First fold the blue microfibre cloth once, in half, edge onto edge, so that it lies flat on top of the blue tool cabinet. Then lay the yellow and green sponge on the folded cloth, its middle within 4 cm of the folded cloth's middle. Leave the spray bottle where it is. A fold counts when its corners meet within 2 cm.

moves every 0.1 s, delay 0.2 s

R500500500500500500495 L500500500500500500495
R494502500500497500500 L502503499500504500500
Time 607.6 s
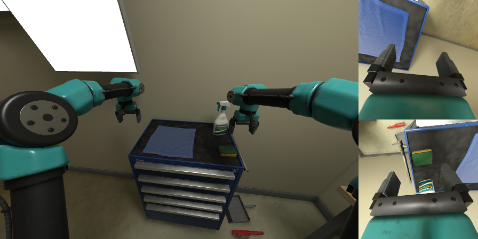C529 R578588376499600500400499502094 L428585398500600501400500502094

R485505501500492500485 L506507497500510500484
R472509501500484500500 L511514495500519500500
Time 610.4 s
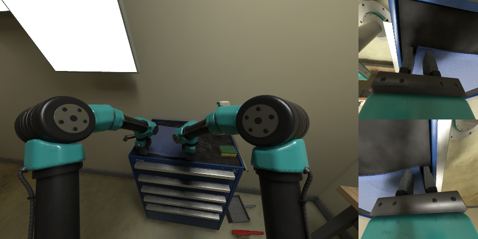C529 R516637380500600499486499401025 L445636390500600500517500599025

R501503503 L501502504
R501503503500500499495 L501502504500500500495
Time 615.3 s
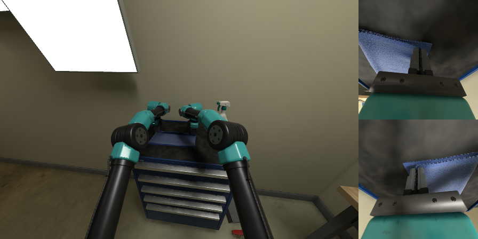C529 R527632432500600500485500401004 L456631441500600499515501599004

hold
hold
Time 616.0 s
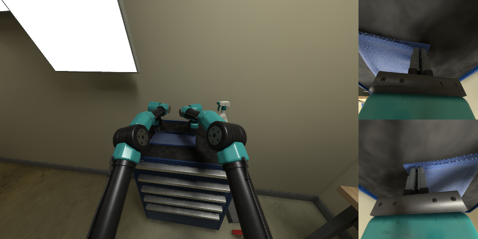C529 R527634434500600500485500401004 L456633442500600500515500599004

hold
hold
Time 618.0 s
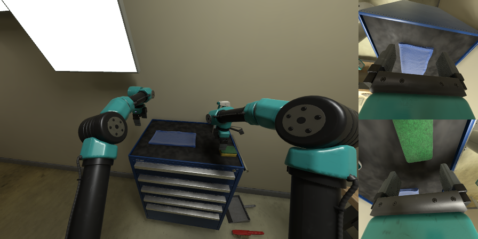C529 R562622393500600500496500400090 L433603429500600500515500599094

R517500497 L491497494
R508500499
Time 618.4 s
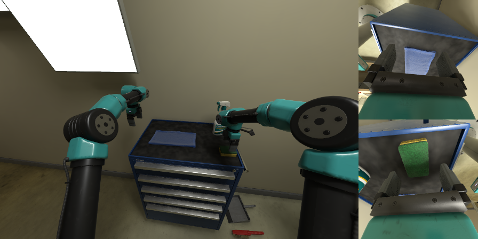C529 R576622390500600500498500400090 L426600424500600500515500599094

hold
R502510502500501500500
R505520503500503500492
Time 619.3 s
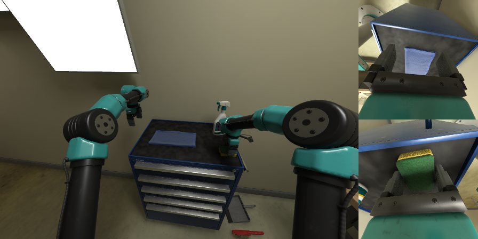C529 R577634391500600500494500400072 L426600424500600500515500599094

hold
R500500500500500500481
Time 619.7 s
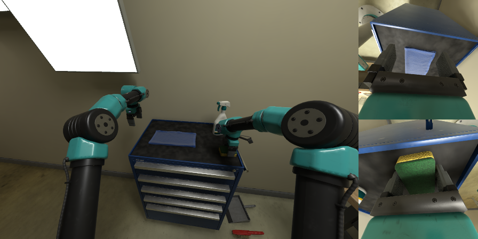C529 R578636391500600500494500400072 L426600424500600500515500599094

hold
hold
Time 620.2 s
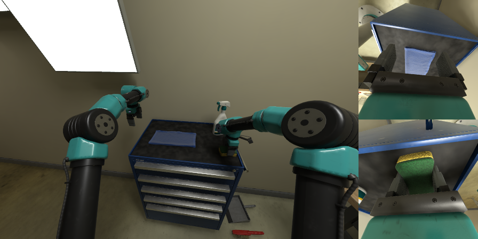C529 R578636391500600500494500400055 L426600424500600500515500599094

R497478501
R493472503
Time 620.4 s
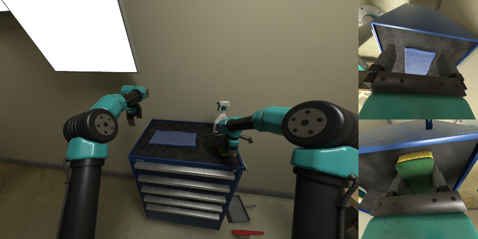C529 R577635391500600500494499400055 L426600424500600500515500599094

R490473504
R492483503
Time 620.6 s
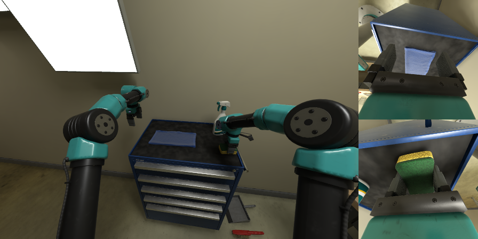C529 R577631391500600500494500400058 L426600424500600500515500599094

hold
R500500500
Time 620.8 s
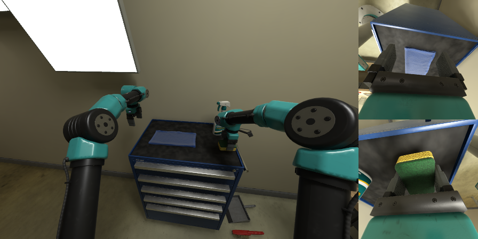C529 R574624392500600500494500400064 L426600424500600500515500599094

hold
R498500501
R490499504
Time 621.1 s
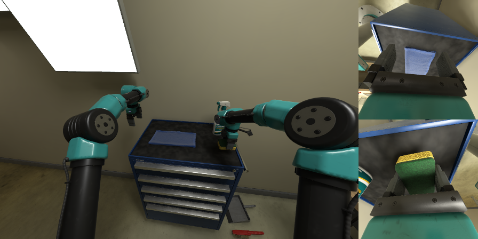C529 R574623392500600500494500400065 L426600424500600500515500599094

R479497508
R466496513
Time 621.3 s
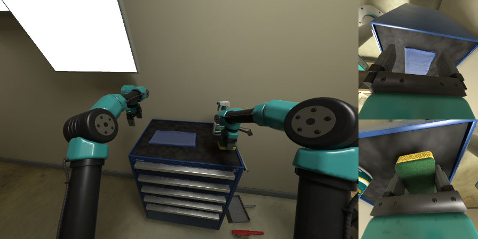C529 R574623392500600500494500400065 L426600424500600500515500599094

R456495517
R451496518 L499500500
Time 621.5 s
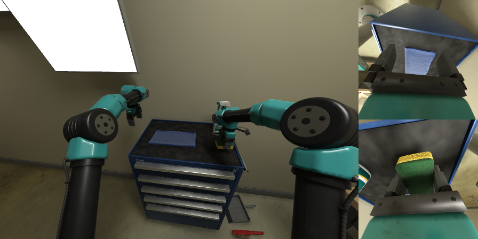C529 R571623393500600499494499400060 L426600424500600500515500599094

R452496518
R452497518
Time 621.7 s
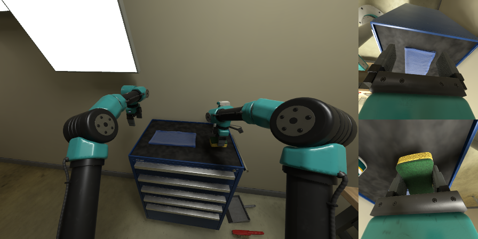C529 R560621398500600499494499400055 L426600424500600500515500599094

R450498519
R452500518
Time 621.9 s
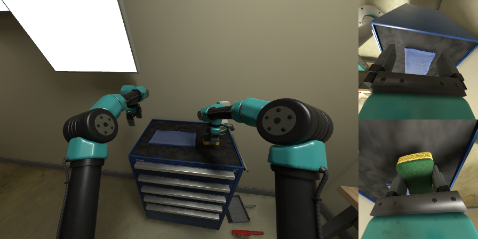C529 R549621402500600499494499400055 L425600424500600500515500599094

R452500519501501500500
R453501518
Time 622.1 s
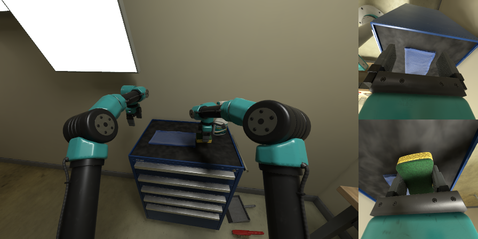C529 R538620406500600499494499400055 L425600424500600500515500599094

R452503518500500500500
R451505519
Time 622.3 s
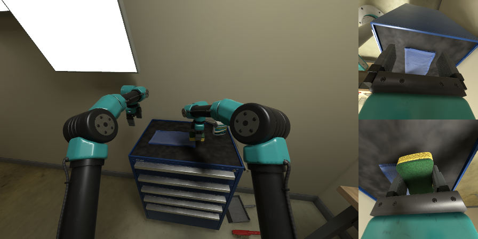C529 R528620410500600500493500400055 L425600424500600500515500599094

R453507518
R453512518
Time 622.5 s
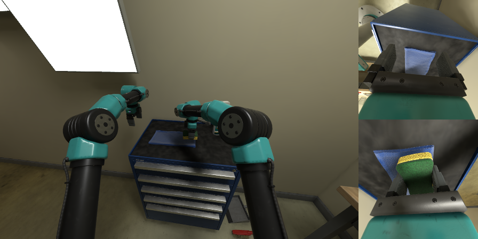C529 R517621414500600500493500400055 L425600424500600500515500599094

R455516517
R465520513
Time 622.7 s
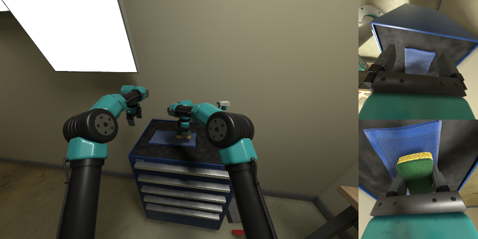C529 R507622418500600499493499400055 L425600424500600500515500599094

R477521509
R488518505
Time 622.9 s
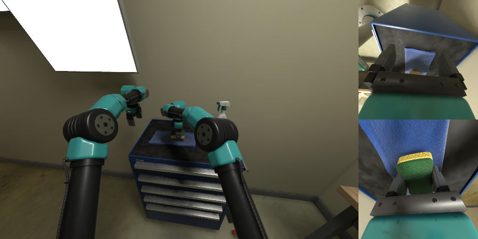C529 R499624421500600499493499400055 L425600424500600500515500599094

R495512502
R499505500
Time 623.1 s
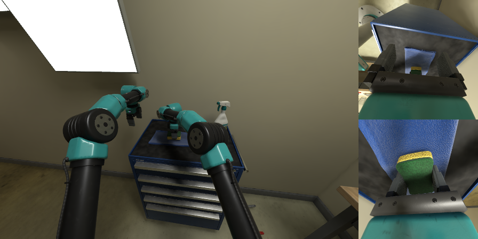C529 R491630423500600499494499400055 L425600424500600500515500599094

R500503500
hold
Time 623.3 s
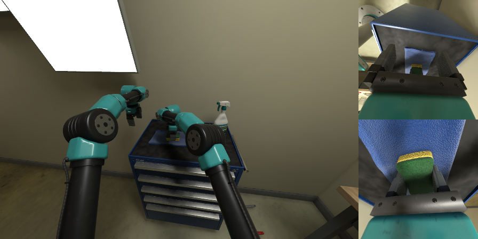C529 R490633424500600500494500400055 L425600424500600500515500599094

hold
R500500500500500500515
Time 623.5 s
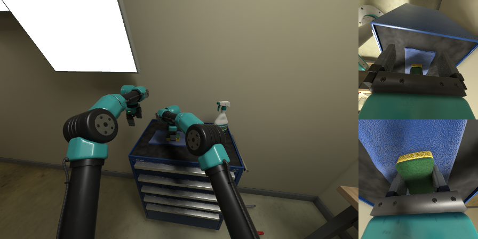C529 R490633424500600500494500400055 L425600424500600500515500599094

hold
hold
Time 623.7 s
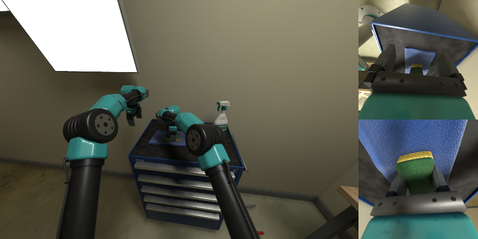C529 R490633424500600500494500400055 L425600424500600500515500599094

hold
R500499500500500500507
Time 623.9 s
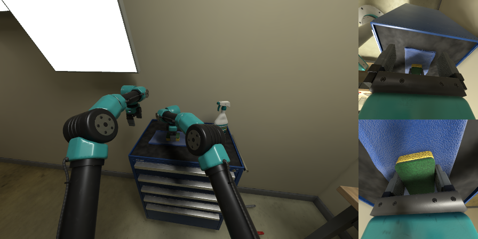C529 R490633424500600500494500400070 L425600424500600500515500599094

R500492500
R500483499500500500506
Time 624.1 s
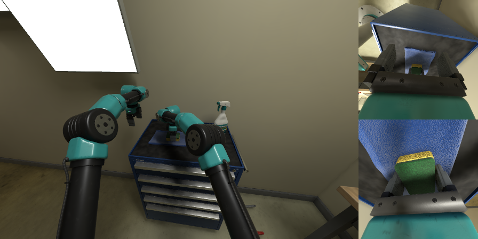C529 R490633424500600500494500400070 L425600424500600500515500599094

R501472497
R503462494
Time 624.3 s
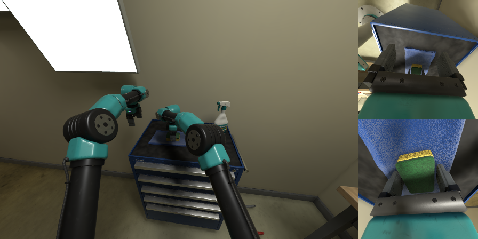C529 R490631424500600500494500400081 L425600424500600500515500599094

R504458490
R506459485
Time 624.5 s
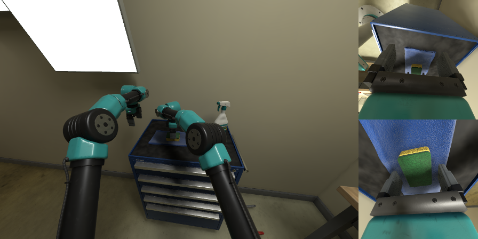C529 R490624423500600500494500400083 L425600424500600500515500599094

R509463480
R510468477
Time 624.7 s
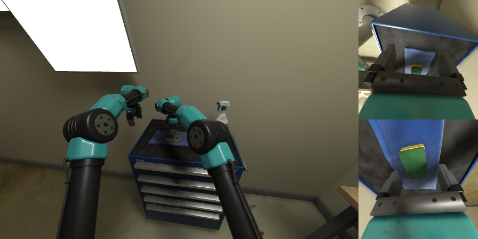C529 R491615420500600500494500400083 L425600424500600500515500599094

R508477479
R506489486
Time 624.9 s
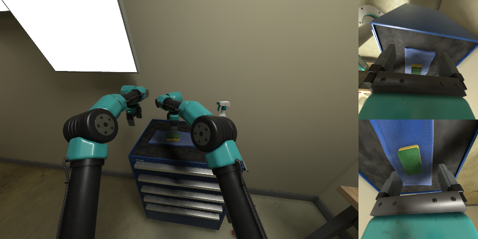C529 R493607416500600500494500400083 L425600424500600500515500599094

R503496493
R501498498
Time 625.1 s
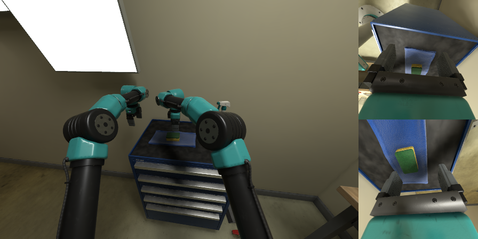C529 R494603412500600500494500400083 L425600424500600500515500599094

hold
hold
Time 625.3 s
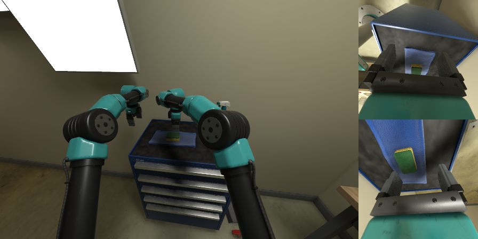C529 R495602410500600500494500400083 L425600424500600500515500599094

hold
hold
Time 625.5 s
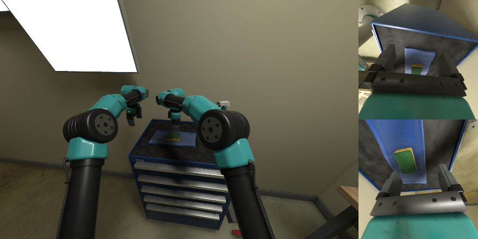C529 R495602410500600500494500400083 L425600424500600500515500599094

hold
hold
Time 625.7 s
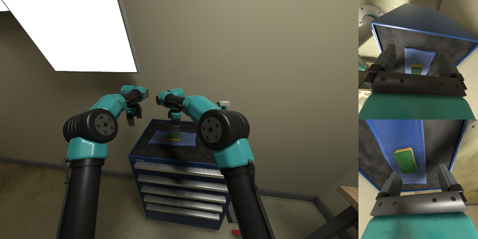C529 R495602410500600500494500400083 L425600424500600500515500599094

hold
hold
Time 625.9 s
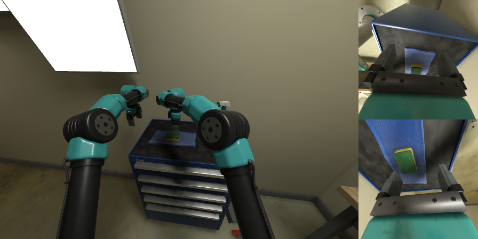C529 R495602410500600500494500400083 L425600424500600500515500599094

hold
hold
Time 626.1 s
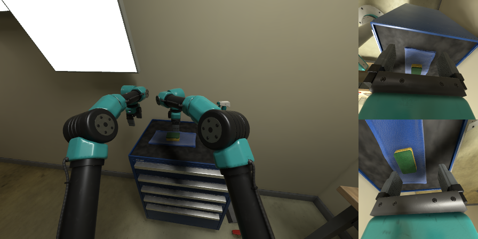C529 R495602410500600500494500400083 L425600424500600500515500599094

done
